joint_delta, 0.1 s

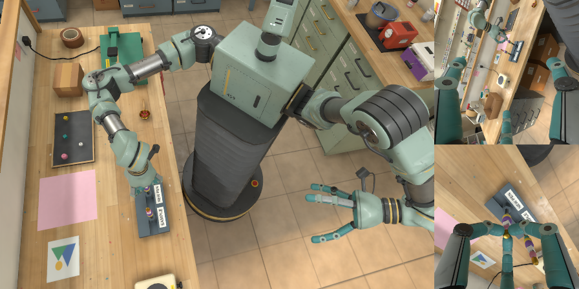R joints 84 27 -79 99 -137 123 139, 499 -107 153, 0 0 -100, 36 93 0, 9, tips 0 -13 132, 11 5 133, -10 8 133. L joints 148 12 111 117 7 132 28, 329 353 382, 38 -79 -48, -89 -18 -41, 142, tips 0 82 147, 71 -41 147, -71 -41 147. Torso joints 436. Base. Camera 660 190 1037, -44 -19 -88, -57 81 11

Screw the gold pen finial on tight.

R499500499500501498497507t500496500i504501500m497502500 B500500500
